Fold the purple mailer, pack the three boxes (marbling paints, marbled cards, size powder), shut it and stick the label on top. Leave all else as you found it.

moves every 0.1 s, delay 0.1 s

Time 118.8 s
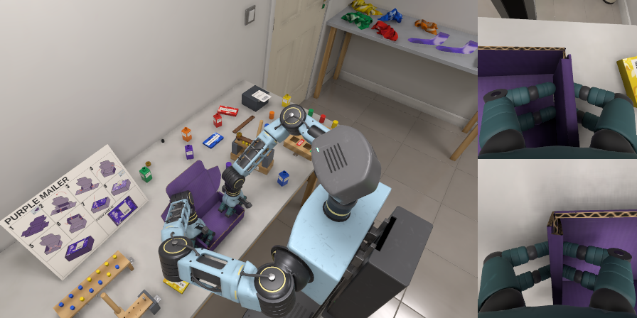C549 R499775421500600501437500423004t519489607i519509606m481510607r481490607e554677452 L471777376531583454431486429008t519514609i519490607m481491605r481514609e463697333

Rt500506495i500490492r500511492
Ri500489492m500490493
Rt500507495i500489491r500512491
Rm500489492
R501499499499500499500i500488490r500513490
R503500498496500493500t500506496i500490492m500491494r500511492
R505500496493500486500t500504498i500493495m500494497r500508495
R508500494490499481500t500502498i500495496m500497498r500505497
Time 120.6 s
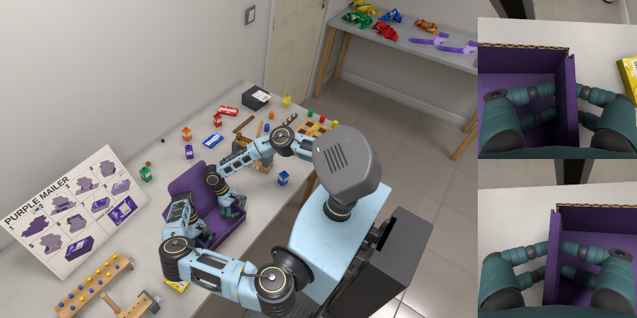C549 R505776415547584474440509420007t519488608i519511607m481511607r481488608e545693441 L471777376530583453431485429009t519515609i519490607m481492605r481514609e463697333

R502513500r500502499
hold
R503510501498501499500
R503505501496502500500
R503499501495504501500
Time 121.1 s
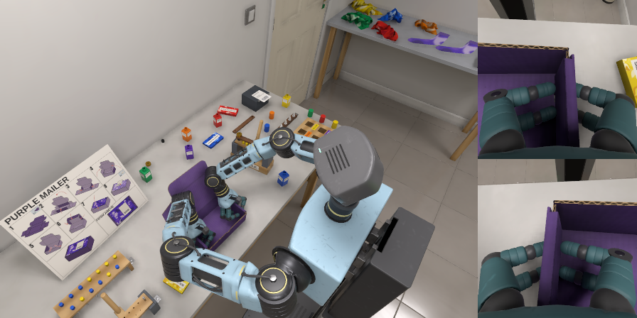C549 R505777415546585475441508420008t519487608i519511607m481509604r481486608e545694441 L471777376530583453431486429009t519515609i519490607m481492605r481514609e463697334

R503498501495504501500
R503499501
hold
hold
hold
Rt500501500m500501501r500502499 Lt500499499r500499499
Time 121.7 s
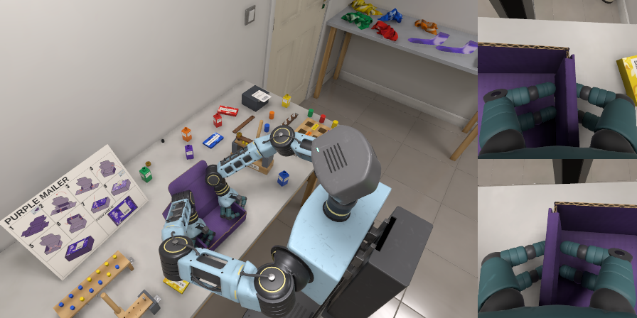C549 R505777415546584472440506420008t519486609i519511607m481510606r481485609e547693442 L471777376530583453431485429009t519516609i519490607m481492605r481514609e463697334

Rt500500499m500500499r500500499 Lt500501500r500501500
Rt500498500i500502500m500502500r500498500 Lt500502500i500498500m500498500r500502500
Rt500496500i500505500m500504500r500496500 Lt500504500i500495500m500495500r500504500
Rt500492500i500509501m500509502r500493500 Lt500507500i500490501m500488502r500508500
Rt500493500i500509501m500509502r500493499 Li500491501m500486503
Rt500496500m500508502r500497499 Lt500502500i500493502m500485505r500504500
Rm500507503r500499500 Li500496501m500486505
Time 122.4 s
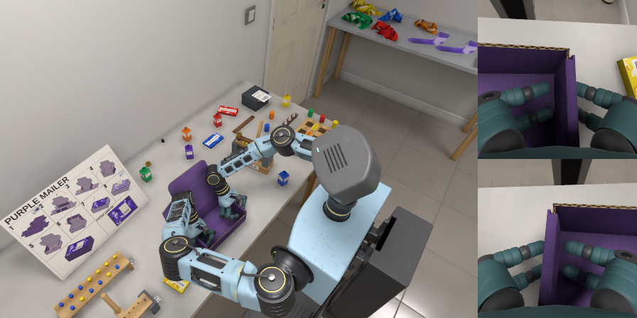C549 R505776415546584471439505421025t519478609i519519608m481517606r481478609e547693442 L471777376530583453431485429026t519523609i519481608m481484604r481522610e463697334

Rm500507503 Lm500486506
Rm500507503 Lm500487507
R503500501500503503500t500497500i500504501m500511504r500498500 L501500497504499498500t500503500i500496501m500483507r500503500
R505496498501507507500t500497501m500511505 L501497495513497495500m500483507
R505493497502509510500i500503501m500510505 L501494494517497496500m500483508
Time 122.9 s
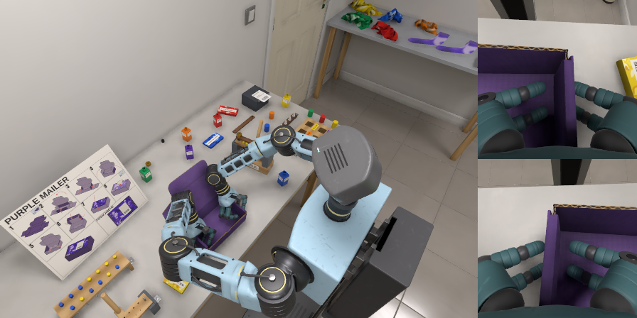C549 R505776415544585470438504421030t519476609i519523609m481523608r481477609e548692445 L471776376531584456431488428030t519523609i519477609m481477606r481523610e462696330

R503492499504507512500m500508503e517481521 L500493496516498501500m500484506
R499493501506504512500m500501499e511481514 L498493500513499506500
R497494503508501511500m500498498r500499501 L497493503511499508500m500498499
R496493504509500510500 L496493504510499509500m500504496
R496492505510500511500m500499499 L496491504510500511500m500505496
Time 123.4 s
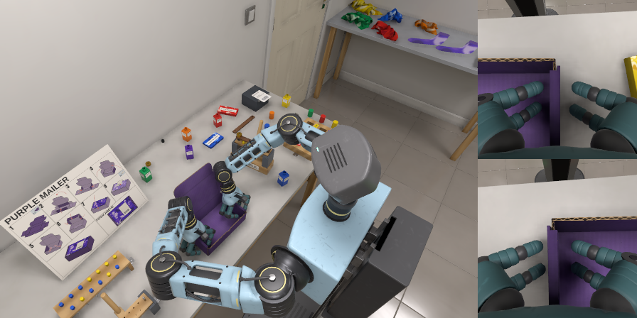C549 R505774415527593475433500426034t519475610i519525609m481526610r481475609e553684451 L470774376528593475433500426034t519525609i519475610m481471613r481525610e458693318

R496484505512500513500 L496484505511500513500
R495473504514500516500 L496473505514500516500m500502498
R500462506515500516500e515456508 L494462500515500516500m500501499
R510453511513500515500e524454511 L490453489513500514500
R525451518509500510500e537457516 L484451474509500510500
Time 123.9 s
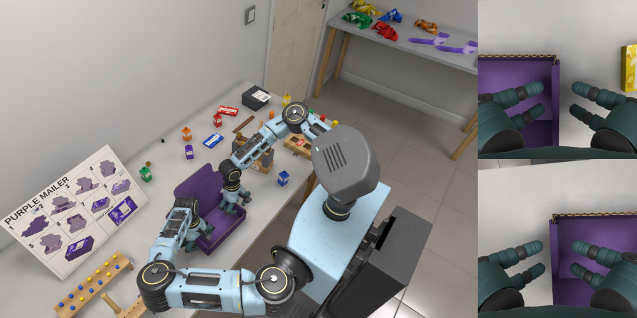C549 R503764418507600494433500426034t519475610i519525609m481525610r481475610e559669454 L467764378508599493433500426034t519525609i519475610m481475610r481525610e456685307

R541455527505500506500e552465521 L478454458505500506500
R542466526e551477519 L479466457502500503500
R529480518501500500500e534489512 L487480471
hold
hold
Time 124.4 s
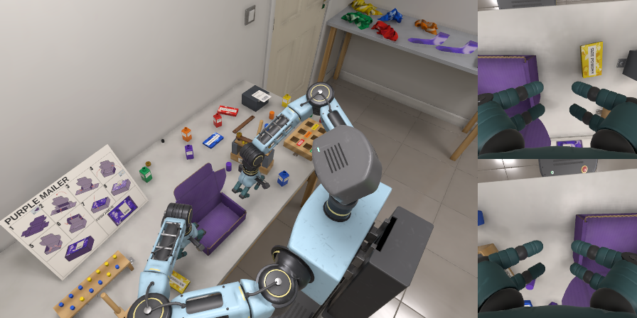C549 R516748427498600500433499426034t519475610i519525609m481525610r481475610e576659461 L459748364500600501433501426034t519525609i519475610m481475610r481525610e458679288

hold
hold
R502500499
hold
R502500500 L502499499
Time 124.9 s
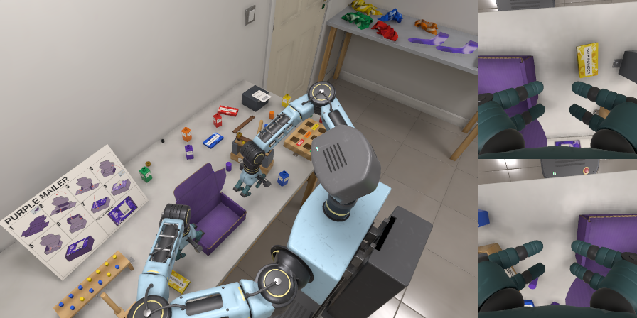C549 R516748427500600500433500426034t519475610i519525609m481525610r481475610e576659461 L459748364500600500433500426034t519525609i519475610m481475610r481525610e458679289

R503500501
hold
R502500500 L501499499
hold
hold
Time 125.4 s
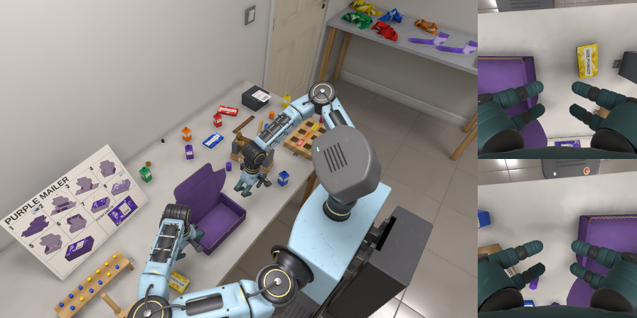C549 R517749427500600500433500426034t519475610i519525609m481525610r481475610e576659461 L459748364500600500433500426034t519525609i519475610m481475610r481525610e458679288

L501500499
hold
Lt500504506i500496506m500496506r500504506
Lt500516516i500484516m500484516r500516516
Lt500529520i500469520m500469520r500531520
Lt500532515i500465515m500465515r500535515
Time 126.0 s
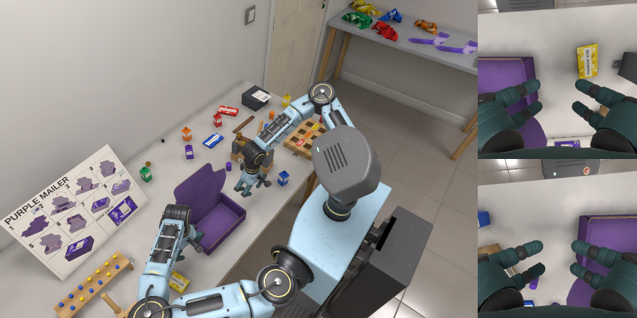C549 R517749427500600500433500426034t519475610i519525609m481525610r481475610e576659461 L459748363500600500433500426064t519541625i519461624m481460624r481539624e458679288

Lt500524506i500476508m500477508r500524508
Li500486502m500486502r500514502
Lt500505500i500494500m500494500r500506500
Lt500502500
hold
Rt500496506i500504506m500504506r500496506
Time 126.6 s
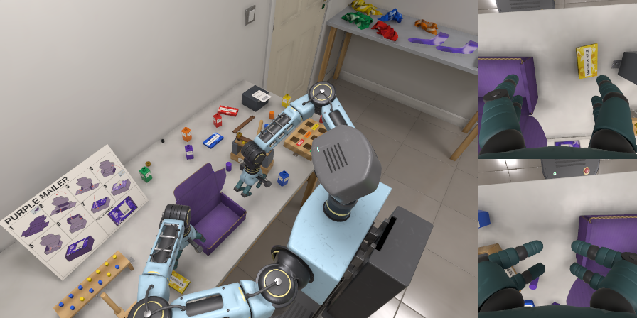C549 R516749427500600500433500426034t519475610i519525609m481525610r481475610e576659461 L459749364500600500433500426112t519566631i519435631m481434631r481566631e458679288

Rt500484516i500516516m500516516r500484516
Rt500471520i500531521m500530521r500470521
Rt500468514i500535515m500535515r500465515
Rt500476505i500524507m500523507r500477507
Ri500514501m500514501r500486501
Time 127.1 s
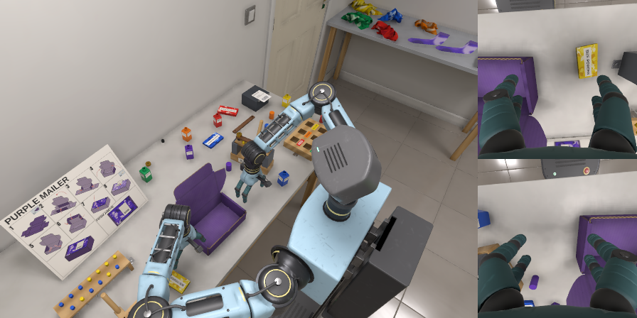C549 R516749427500600500433500426105t519439631i519560631m481560631r481440631e576659461 L459749364500600500433500426112t519566631i519434631m481434631r481566631e458679288

Rt500495500i500506500
hold
L501499500
R501496500e499497500 L501496500e500495502
R501489500e499490500 L501489500e500489502
R501481500e499481500 L501481500e500480501
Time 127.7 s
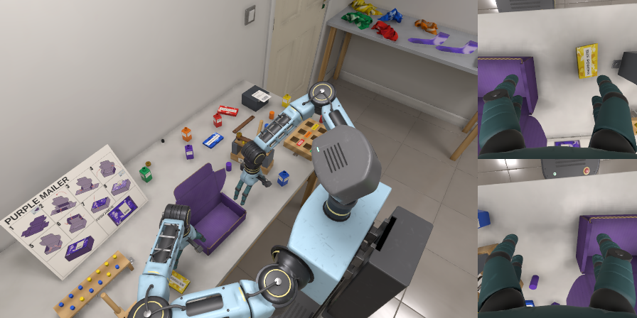C549 R516748427500600500433500426112t519434631i519566631m481566631r481434631e576658461 L459748364500600500433500426112t519566631i519434631m481434631r481566631e458678288

R502473499e500475500 L502473500e500475501
R502467499e501472500 L502466499e500471500
R501467500e501471500 L501466499e500471500
R501469500e500472500 L501468500e500471501
R501471500e499473500 L501472500e500472502
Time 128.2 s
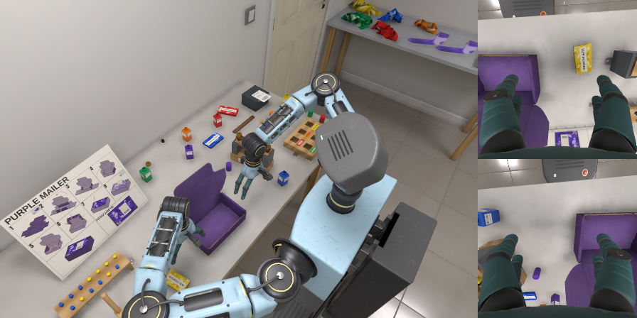C549 R517736427500600500433500426112t519434631i519566631m481566631r481434631e577646461 L459736363500600500433500426112t519566631i519434631m481434631r481566631e458666288

R501471500e499472500 L501472500e500472502
R501471500e499472500 L501472499e500472501
R501473500e498472500 L501472499e500472501
R501478499e497474500 L501477499e499473502
R501485499e497482500 L501485500e499481502
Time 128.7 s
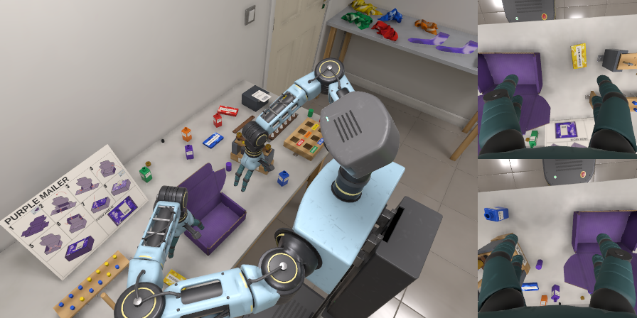C549 R517724427500600500433500426112t519434631i519566631m481566631r481434631e577634461 L459724363500600500433500426112t519566631i519434631m481434631r481566631e458654288

hold
hold
hold
hold
hold
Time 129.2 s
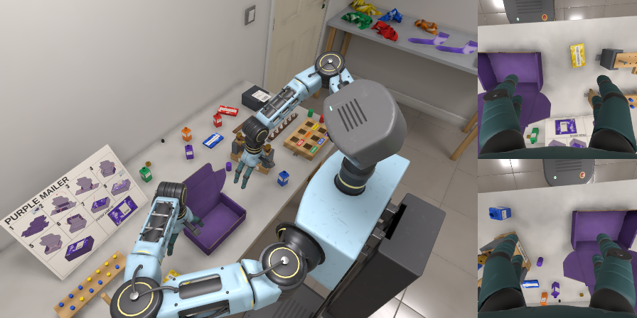C549 R516721427500600500433500426112t519434631i519566631m481566631r481434631e576632461 L459721364500600500433500426112t519566631i519434631m481434631r481566631e458651288

R515503522t500512500i500488500m500488500r500512500
R528507545500501500500e548519518
R539509562t500511500i500489500m500489500e565529520
R544509568t500511499i500489499m500490499r500509499e571534515
R545507569t500510500i500489500m500489500r500510500e568531507
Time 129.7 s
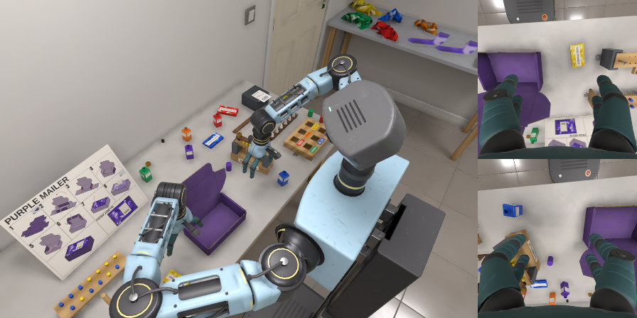C549 R527724445499600500432499427088t519449631i519552631m481552631r481447632e595640467 L459721364500600500433500426112t519566631i519434631m481434631r481566631e458652288

R544506568501501499500t500501500i500498500m500498500r500502500e560522500
R543506567501501499500t500505500i500492500m500492500r500508500e553517495
R542506568t500502500i500497500m500497500r500504500e543517493
R542506568501501499500t500503500
R543507568t500502500i500496500m500497500r500503500
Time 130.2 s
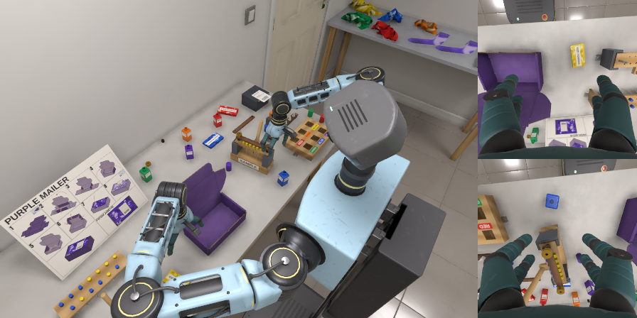C549 R545727474500600499431499427072t519456631i519544631m481544631r481455632e618649465 L459721364500600500433500426112t519566631i519434631m481434631r481566631e458652288

R542511567501501500500t500501500i500500499m500499500r500501500
R542516566501501500500i500501500
R540522564501501500500t500499500m500501500
R539528563i500501500
R539531562501501499500e483505507
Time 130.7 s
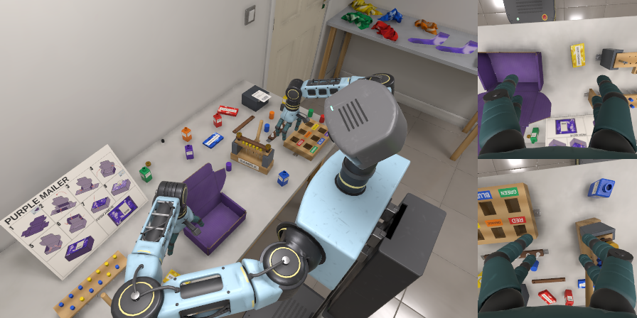C549 R562734502499600499430499428072t519456631i519544631m481544631r481456632e623652463 L459721364500600500433500426112t519566631i519434631m481434631r481566631e458652288

R537530559e477506507
R526520542502501500500
R513510522
hold
hold
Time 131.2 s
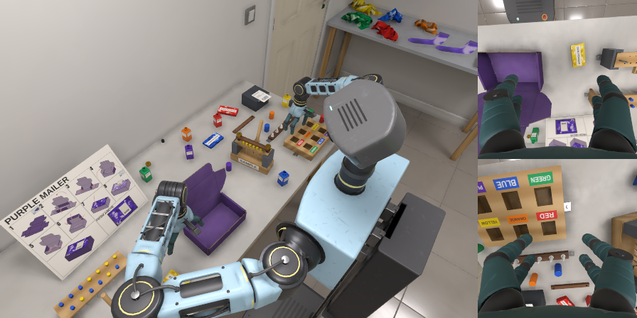C549 R572743518500600499430499429072t519456631i519544631m481544631r481456632e617654465 L459721364500600500433500426112t519566631i519434631m481434631r481566631e458652288

hold
hold
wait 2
R499498499
R498498498
hold
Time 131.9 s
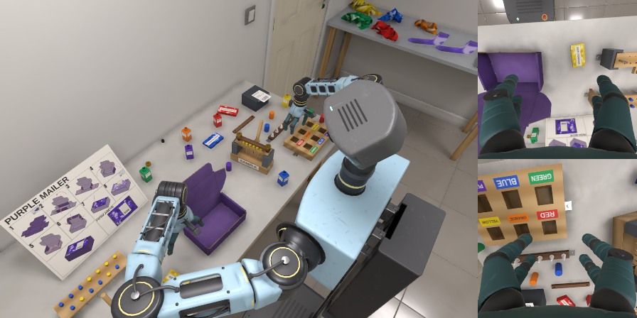C549 R572743518500600500430500429072t519456631i519544631m481544631r481456632e617654465 L459721364500600500433500426112t519566631i519434631m481434631r481566631e458652288

hold
hold
R501499499
hold
B501498501
B503493506
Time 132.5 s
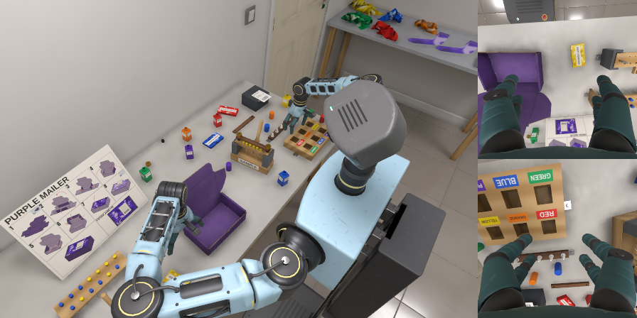C549 R572743518500600500430500429072t519456631i519544631m481544631r481456632e617654465 L459721364500600500433500426112t519566631i519434631m481434631r481566631e458652288

B506484514
B509475523
B513466530
B516459535
B519453541
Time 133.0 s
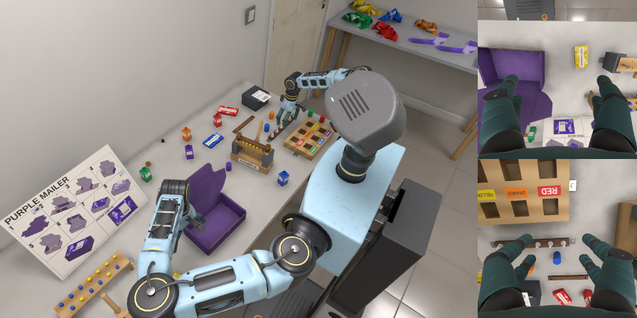C549 R560742532500600500436500423072t519456631i519544631m481544631r481456632e610654484 L462721368500600500440500420112t519566631i519434631m481434631r481566631e468652293

B521448546
B523444550
B524441552
B525440553
B525440553
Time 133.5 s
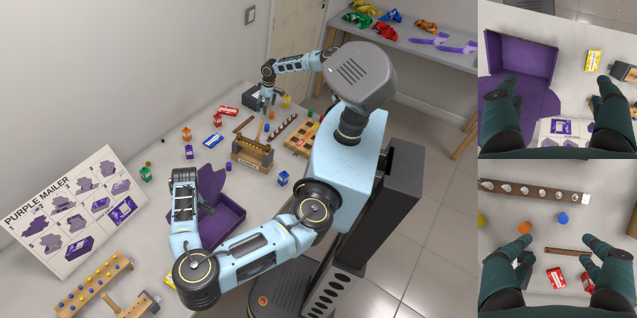C549 R533743558500600500452500412072t519456631i519544631m481544631r481456632e591654520 L467721379500600500456500410112t519566631i519434631m481434631r481566631e487652306

B524442552
B523445549
B521449545
B518454541
B516460535
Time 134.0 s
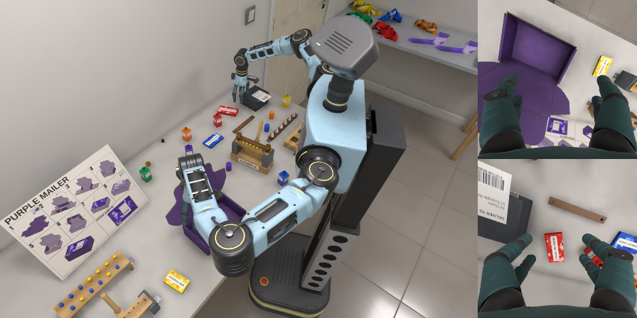C549 R503743578500600500468500405072t519456631i519544631m481544631r481456632e567654550 L470721390500600500472500404112t519566631i519434631m481434631r481566631e502652321

B513467529
B509475521
B505484514
B503493506
hold
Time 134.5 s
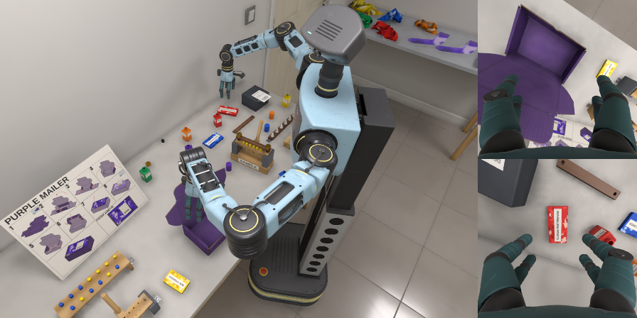C549 R490743584500600500475499403072t519456631i519544631m481544631r481456632e556654561 L470721394500600500479500402112t519566631i519434631m481434631r481566631e508652328

hold
hold
hold
hold
hold
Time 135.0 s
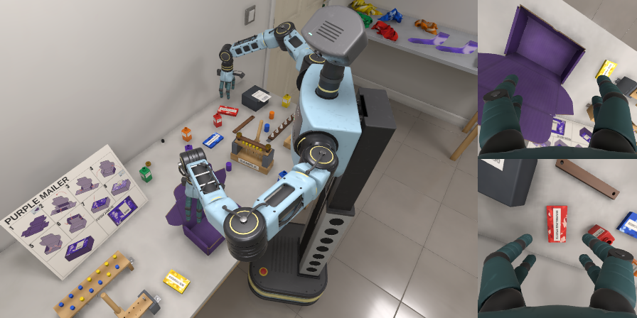C549 R490743584500600500475500403072t519456631i519544631m481544631r481456632e555654561 L470721394500600500479500402112t519566631i519434631m481434631r481566631e507652328

hold
hold
R502525498i500501500m500501500r500499500
R502550498
R503566498
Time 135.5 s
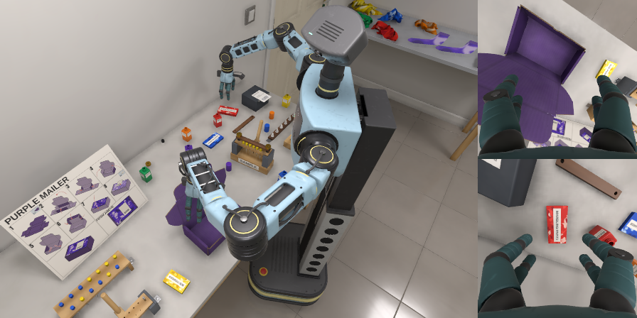C549 R490750583500600500475500403073t519456631i519545631m481544631r481456632e552657560 L470721394500600500479500402112t519566631i519434631m481434631r481566631e507652328

R503566498
R503558498
R503547498t500506500i500494500m500495500r500505500
R502530498t500512500i500488500m500489500r500511500
Rt500512500i500488500m500489500
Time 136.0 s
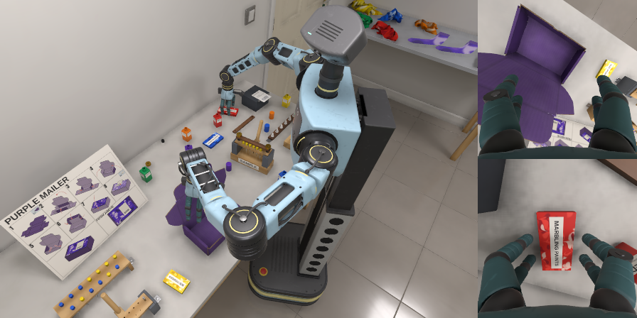C549 R491773583500600499475499403063t519461631i519540631m481541631r481460632e543670554 L470721394500600500479500402112t519566631i519434631m481434631r481566631e507652328

Rt500512500i500488500m500489500r500511500
R501500499501501500500t500498500m500488500r500512500
Rt500502499i500497499m500498499r500502499
Rt500506499i500492499m500493499r500507499
Rt500511498i500488498m500489497r500512497
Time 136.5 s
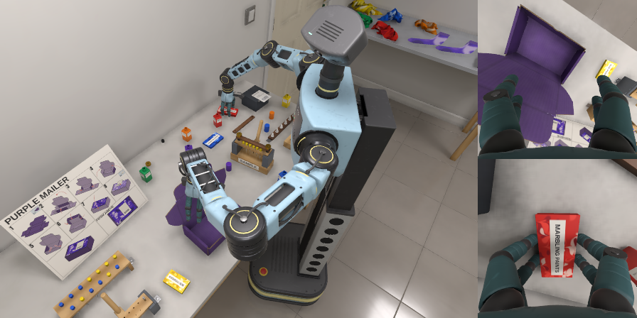C549 R490774583500600500474500403052t519467631i519535631m481534631r481466632e542671553 L470721394500600500479500402112t519566631i519434631m481434631r481566631e507652328

Ri500486498m500487497r500514497
hold
Rm500487498
Ri500486498
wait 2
R501470500 L507497472500498500500
R501442498 L512494444500497500500
R501424491 L518492423500495500500
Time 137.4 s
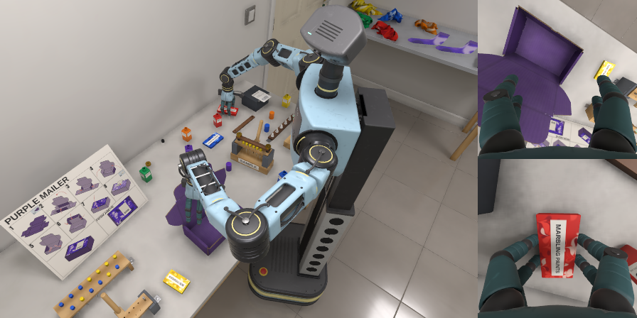C549 R490767583500600500474500403050t519468631i519534631m481534631r481467631e546665556 L471720387500600500481500402112t519566631i519434631m481434631r481566631e514652323

R502426479 L520492420500495501500
R501439461500501500500 L515494443
R498454445500502500500 L507497470
R496467431499503499500e512487504
R495474423499503499500e502489502
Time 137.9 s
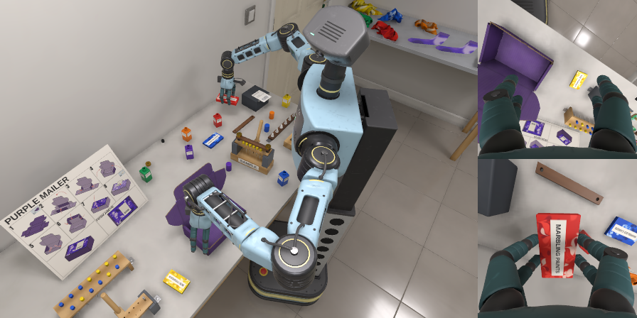C549 R490742566500600501472501404050t519468631i519534631m481534631r481467631e559655562 L476718365499600501485501401112t519566631i519434631m481434631r481566631e532653313

R496476418499503500500e494491499
R498476415499503500500e487493497
R499476414499503500500e478493494
R499476415499503500500e470492491
R497477415499503500500e463489487
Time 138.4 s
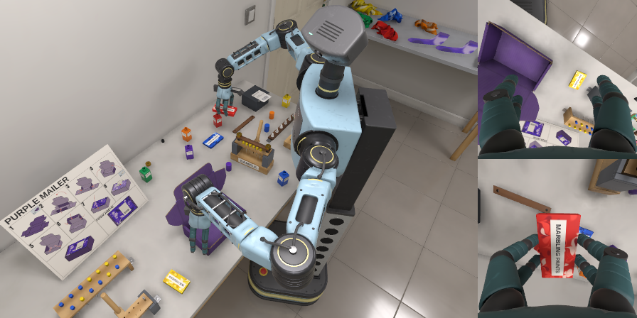C549 R488733531500600501468501405050t519468631i519534631m481534631r481467631e553651560 L476718365500600500485500401112t519566631i519434631m481434631r481566631e532653313

R497478416499503500500
R497478415499503500500
R499477415499503500500
R499477415499503500500
R499477415499503500500e447486457
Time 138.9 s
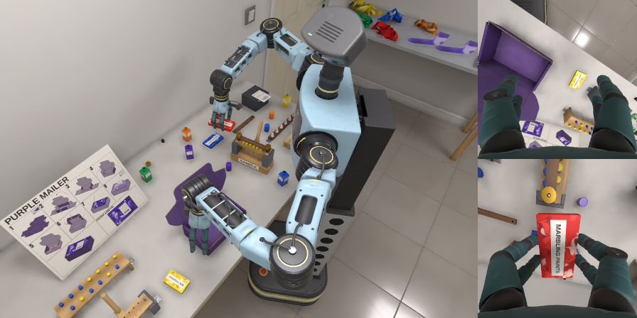C549 R486723495500600501464501407050t519468631i519534631m481534631r481467631e534646551 L476718365500600500485500401112t519566631i519434631m481434631r481566631e532653313

R499477415499503500500
R498477415499503500500
R498477415499503500500
R498477415499503500500e462491436
R499477415499503500500e468491432
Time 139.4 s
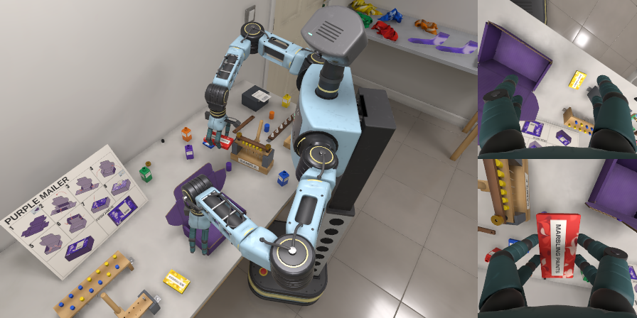C549 R484714459500600501459501409050t519468631i519534631m481534631r481467631e513642527 L476718365500600500485500401112t519566631i519434631m481434631r481566631e532653313

R499477415499503500500e474494428
R499477415499503500500e481495425
R500478420498503500500e488498428
R501484443498502501500e495497448
Re499498474
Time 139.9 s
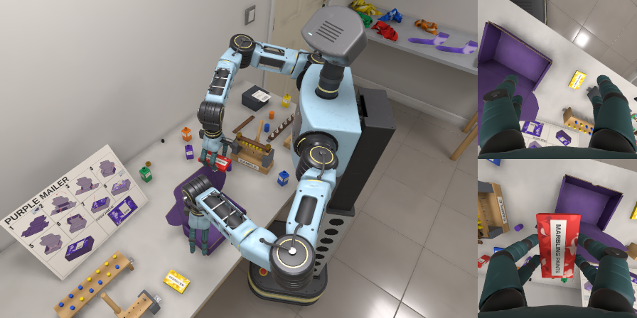C549 R483705425501600501455501411050t519468631i519534631m481534631r481467631e505639498 L476718365500600500485500401112t519566631i519434631m481434631r481566631e532653313

hold
R501498500
hold
hold
hold
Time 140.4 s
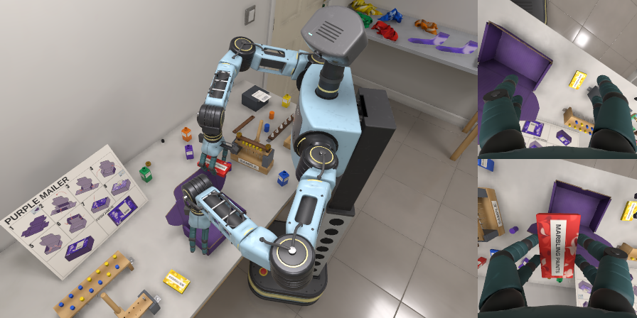C549 R483704423500600500455500411050t519468631i519534631m481534631r481467631e505639496 L476718365500600500485500401112t519566631i519434631m481434631r481566631e531653313

hold
L501500500
hold
hold
hold
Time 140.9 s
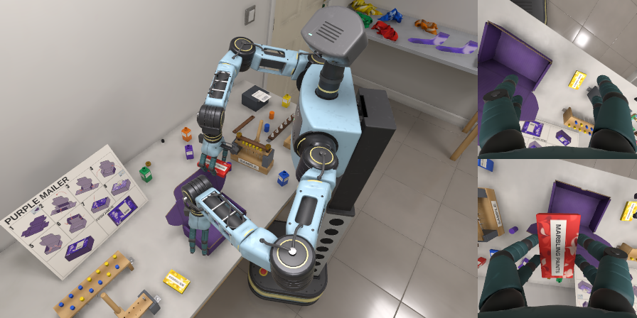C549 R483704423500600500455500411050t519468631i519534631m481534631r481467631e505639496 L476718365500600500485500401112t519566631i519434631m481434631r481566631e532653313

hold
B499503498
L501499501 B497511491
B495522482
B493533474
B491542467
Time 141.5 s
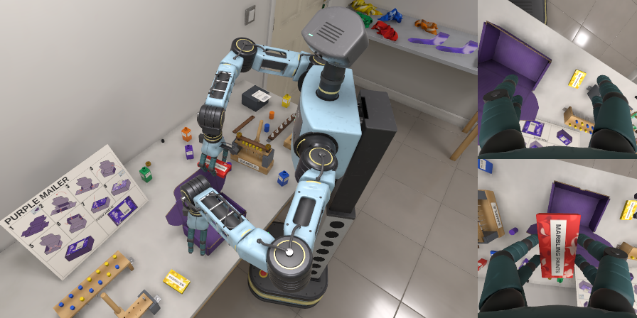C549 R483704421500600499452499412050t519468631i519534631m481534631r481467631e509639490 L474718363500600500481500402112t519566631i519434631m481434631r481566631e527653307

B489548462
B489551459
B489551459
B489549461
B490544465
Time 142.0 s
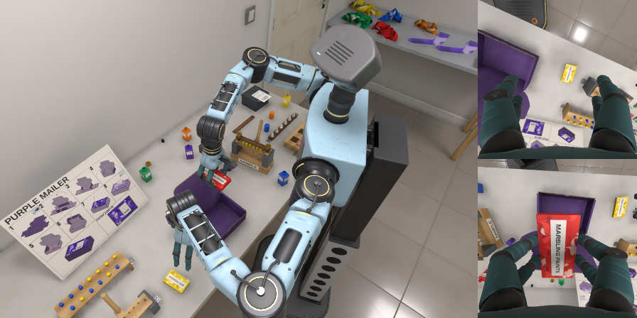C549 R483704407500600500440500420050t519468631i519534631m481534631r481467631e519639473 L466718351500600500467500405112t519566631i519434631m481434631r481566631e509653289

B492536472
B494526480
B497514488
hold
hold
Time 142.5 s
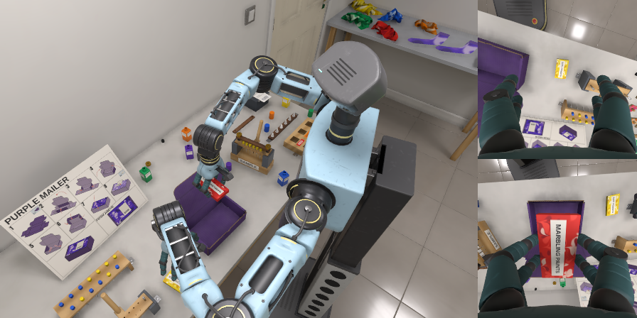C549 R481704400500600500433500425050t519468631i519534631m481534631r481467631e523639466 L460719346500600501460500408112t519566631i519434631m481434631r481566631e500653282

hold
hold
hold
hold
hold
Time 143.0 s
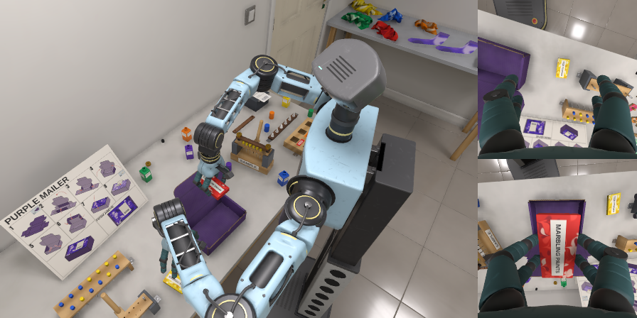C549 R482704401500600500433500425050t519468631i519534631m481534631r481467631e522639465 L460718346500600500460500408112t519566631i519434631m481434631r481566631e501653282

hold
hold
hold
hold
hold
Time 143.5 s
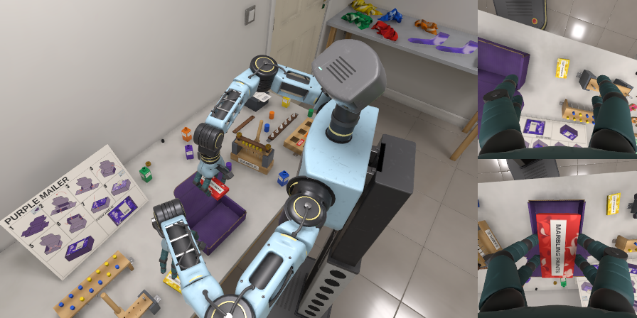C549 R482704401500600500433500425050t519468631i519534631m481534631r481467631e523639465 L460718347500600500460500408112t519566631i519434631m481434631r481566631e500653282

R502527501
R502554502
R502575502e494537494
R502580502e494538490
R502582501e496541487
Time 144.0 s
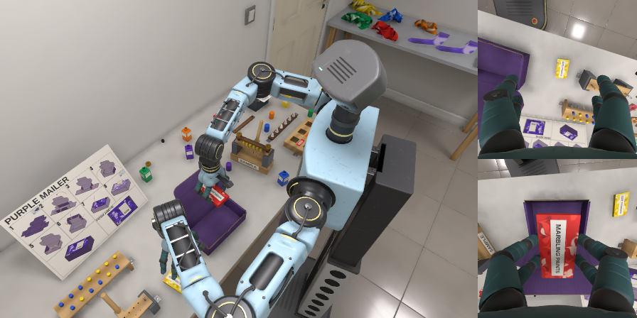C549 R482722401500600500433500425050t519468631i519534631m481534631r481467631e521649464 L460718347500600500460500408112t519566631i519434631m481434631r481566631e500653282

R503577501e498541486
R503554501
R503527501
hold
hold
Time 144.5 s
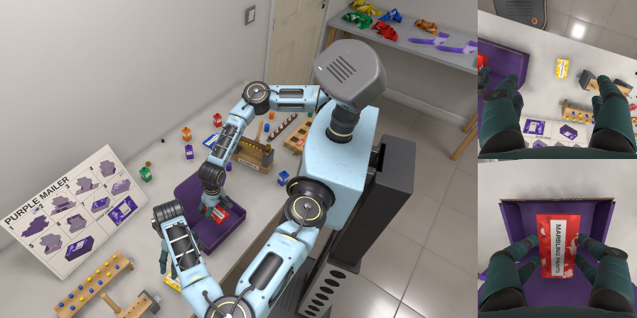C549 R482747401500600500433500425050t519468631i519534631m481534631r481467631e520660460 L460718347500600500460500408112t519566631i519434631m481434631r481566631e500653282

hold
hold
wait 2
R502499502
hold
hold
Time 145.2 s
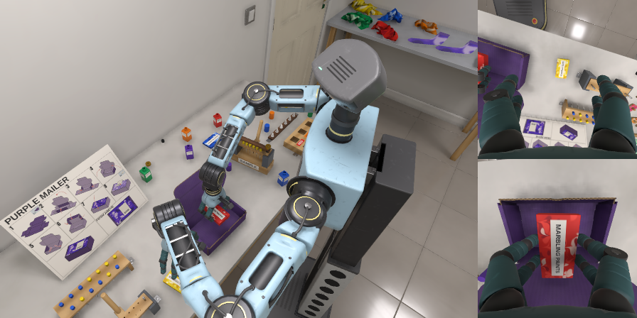C549 R482747402500600500433500425050t519468631i519534631m481534631r481467631e520660461 L460718347500600500460500408112t519566631i519434631m481434631r481566631e500653282

hold
Ri500485497r500512498
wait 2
R501524500
R500548500
R500561500
R500557500
